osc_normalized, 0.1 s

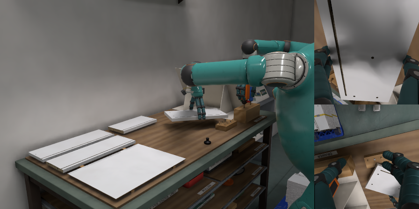R 374 -32 181, 0 0 -100, -6 100 0, 72, tips 0 -50 146, 12 39 147, -12 39 147. L 565 124 79, -2 2 -100, 93 -37 -2, 126, tips 0 79 143, 12 -75 145, -12 -76 146. Base. Camera -491 1111 480, 80 -56 -24, -58 -81 -3

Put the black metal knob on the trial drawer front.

[-0.040, 0.040, -0.077, -0.001, 0.001, 0.004, 0.12, 0.000, 0.015, 0.000, 0.000, 0.000, 0.000, 0.000, 0.000, 0.000, -0.036, -0.001, -0.002, 0.001, -0.002, 0.111, -0.94, 0.000, 0.000, 0.000, 0.000, 0.000, 0.000, 0.000, 0.000, 0.000, 0.000, 0.000, 0.000]
